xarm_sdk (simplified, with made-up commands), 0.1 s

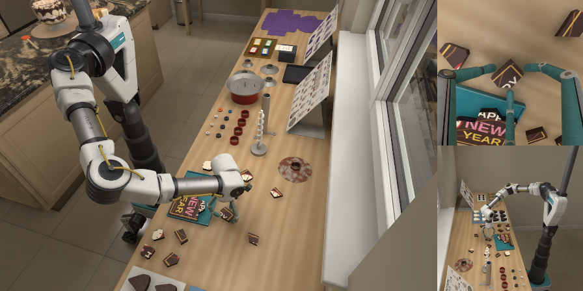R 516 -235 22, 0 0 -100, -15 -99 0, 60, tips 0 -36 200, 31 18 200, -31 18 200. Base. Camera 703 -763 1002, -25 65 -72, 95 31 -5
arm.set_servo_cartesian([516.4, -234.7, 21.9, 180.0, 0.2, -8.4])
arm.set_gripper_position(289)
arm.move_thumb(0.0, -36.4, 199.7)
arm.move_index(31.4, 18.1, 200.0)
arm.move_middle(-31.1, 17.9, 199.9)
base.move(0.0, 0.0, 0.0)

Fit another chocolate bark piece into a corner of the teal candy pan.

arm.set_servo_cartesian([516.1, -234.8, 16.8, 180.0, 0.1, -8.3])
arm.set_gripper_position(243)
arm.move_thumb(0.0, -31.3, 199.7)
arm.move_index(26.4, 15.1, 200.0)
arm.move_middle(-26.1, 14.9, 199.8)
base.move(0.0, 0.1, 0.0)
